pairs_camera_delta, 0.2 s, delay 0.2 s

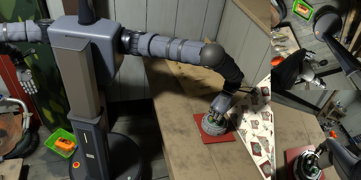R 406 146 1156, 1 72 69, -63 54 -56, 9, tips 15 30 125, 16 64 126, 6 43 73, -10 40 64, -22 40 57. L -575 -33 1333, 59 61 -52, 9 -70 -71, 96, tips 15 12 123, 21 -106 124, 4 -106 125, -13 -107 122, -28 -104 102. Base. Camera 1798, -1 -73 -69

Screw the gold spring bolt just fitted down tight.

R: position x=+1 y=+0 z=-1 rotation rx=-0.7 ry=-32.0 rz=-30.5 thumb thumb_x=+0 thumb_y=+0 thumb_z=+0 index index_x=+0 index_y=-1 index_z=+0 middle middle_x=+0 middle_y=+0 middle_z=+1 ring ring_x=+0 ring_y=+0 ring_z=+2 little little_x=+1 little_y=+0 little_z=+2 | L: position x=+0 y=+0 z=+0 | base forward=+0 left=+0 turn_left=+0.0
